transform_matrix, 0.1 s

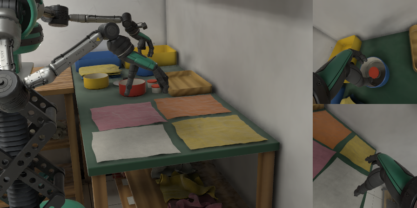R 441 -362 170, 0 0 -100, 100 0 0, 96, tips 15 -12 123, 21 106 124, 4 106 125, -13 107 122, -28 104 102. L 601 512 102, 0 -1 -100, -81 -59 0, 53, tips 15 -12 124, 24 -81 125, 6 -81 125, -10 -40 66, -22 -39 59. Base. Camera 227 -1599 533, 19 93 -31, 98 -21 -4
right matrix: 0.000 1.000 0.000 0.441 1.000 0.000 0.000 -0.362 0.000 0.000 -1.000 0.170; gripper: 0.096; thumb: 0.015 -0.012 0.123; index: 0.021 0.106 0.124; middle: 0.004 0.106 0.125; ring: -0.013 0.107 0.122; little: -0.028 0.104 0.102
left matrix: 0.593 -0.805 0.002 0.601 -0.805 -0.593 -0.009 0.512 0.008 0.004 -1.000 0.102; gripper: 0.053; thumb: 0.015 -0.012 0.124; index: 0.024 -0.081 0.125; middle: 0.006 -0.081 0.125; ring: -0.010 -0.040 0.066; little: -0.022 -0.039 0.059
base: 0.000 0.000 0.000

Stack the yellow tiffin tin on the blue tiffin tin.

left matrix: 0.593 -0.805 0.001 0.601 -0.805 -0.593 -0.009 0.511 0.008 0.004 -1.000 0.102; gripper: 0.088; thumb: 0.014 0.012 0.122; index: 0.023 -0.109 0.119; middle: 0.005 -0.099 0.123; ring: -0.011 -0.047 0.086; little: -0.021 -0.039 0.070
